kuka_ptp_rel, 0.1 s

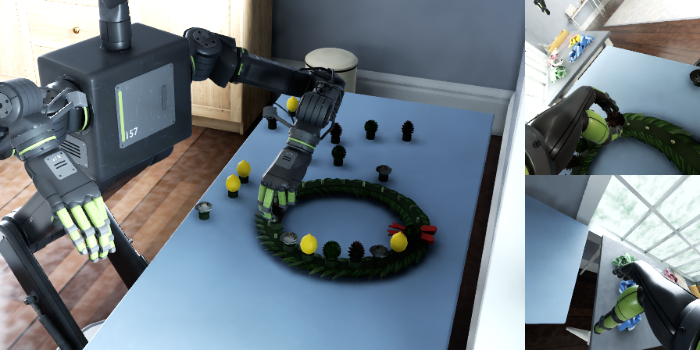R joints 76 89 -38 115 -91 91 -154, 382 -412 1075, 0 0 -100, 100 0 0, 96, tips 15 -12 123, 21 106 124, 4 106 125, -13 107 122, -28 104 102. L joints 60 47 -58 118 91 -73 -25, 377 91 872, 0 0 -100, -3 100 0, 26, tips 15 -27 124, 25 -68 125, 6 -67 125, -10 -42 56, -22 -42 51. Torso joints 336. Base. Camera 1235 -1046 1775, -54 68 -50, 78 63 2

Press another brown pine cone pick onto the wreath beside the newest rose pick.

L: PTP_REL {A1 -0.68, A2 0.02, A3 -0.34, A4 -0.13, A5 -0.60, A6 0.56, A7 -0.40}
L: GRIP(10.9)
